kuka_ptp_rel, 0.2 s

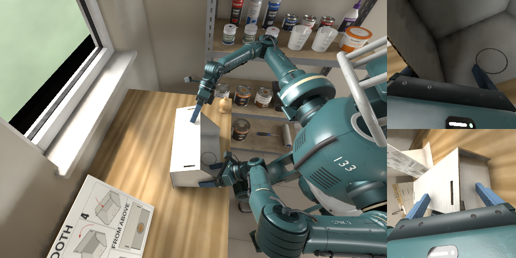R joints 60 93 -58 121 -71 47 -137, 432 -305 169, 51 52 -69, -17 -73 -67, 110. L joints 102 -8 -126 114 -150 74 -82, 414 -99 39, 76 -28 -58, -57 -72 -40, 107. Torso joints 343. Base. Camera 530 203 783, -11 -59 -80, -98 19 0

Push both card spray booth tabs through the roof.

R: PTP_REL {A1 0.00, A2 -0.17, A3 0.04, A4 0.00, A5 -0.21, A6 0.03, A7 0.22}
R: GRIP(109.6)
L: GRIP(110.0)
